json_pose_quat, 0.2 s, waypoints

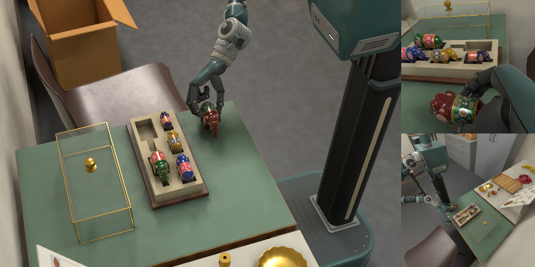R 355 -70 49, 7 69 -72, 99 -10 0, 33, tips 14 23 124, 24 71 125, 6 72 125, -9 40 61, -20 39 55. Base. Camera 695 889 1079, -21 -64 -74, -95 31 0
{"arm": {"position": [0.355, -0.070, 0.049], "rotation": [0.251, -0.688, -0.622, -0.278], "gripper": 0.033, "thumb": [0.014, 0.023, 0.124], "index": [0.024, 0.071, 0.125], "middle": [0.006, 0.072, 0.125], "ring": [-0.009, 0.040, 0.061], "little": [-0.020, 0.039, 0.055]}, "base": [0.000, 0.000, 0.000]}

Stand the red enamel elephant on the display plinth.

{"arm": {"position": [0.354, -0.070, 0.049], "gripper": 0.018, "thumb": [0.016, 0.037, 0.121], "index": [0.023, 0.065, 0.124], "middle": [0.006, 0.064, 0.123], "ring": [-0.010, 0.040, 0.059], "little": [-0.020, 0.039, 0.053]}}
